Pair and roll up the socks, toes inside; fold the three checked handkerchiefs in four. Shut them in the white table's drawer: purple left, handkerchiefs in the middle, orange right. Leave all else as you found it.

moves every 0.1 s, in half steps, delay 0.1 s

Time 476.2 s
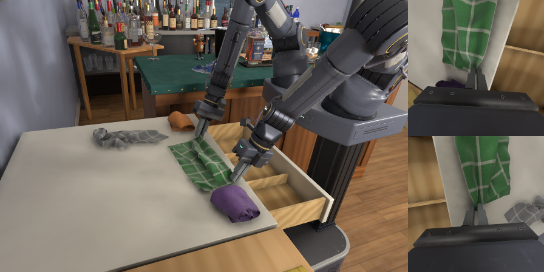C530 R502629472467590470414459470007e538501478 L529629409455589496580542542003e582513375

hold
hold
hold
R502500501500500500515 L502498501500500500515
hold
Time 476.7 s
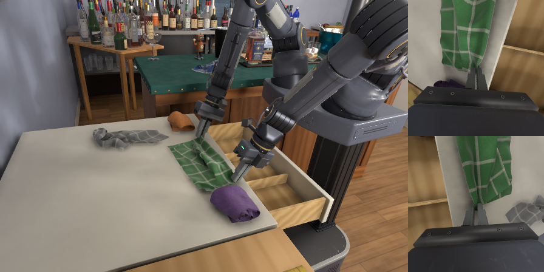C530 R502629473467590470414458469007e538501478 L530629409455589496580542542003e582513375

hold
hold
hold
hold
R507498503 L507498505
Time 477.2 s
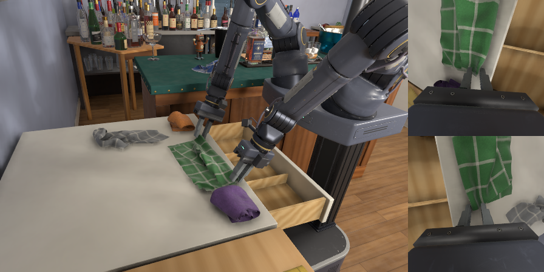C530 R502630472467590470414458469022e538501477 L530629409455589496580542542018e582513375

R514496508 L514498508
R521494512 L522494510
R527490514 L527490513
R530482518501500496500 L532480512501500496500
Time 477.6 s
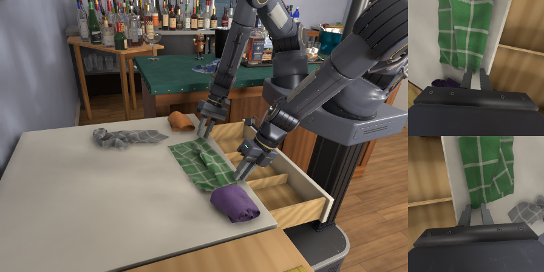C530 R506628474467590470414458469022e540500476 L534628411455589496580542542018e584513374

R532470518505498491500 L534470511504500491500
R525456518506498489500 L529456507505502487500
R521448517505498487500 L526448506505502487500
R513460511504498489500 L516458502504502489500
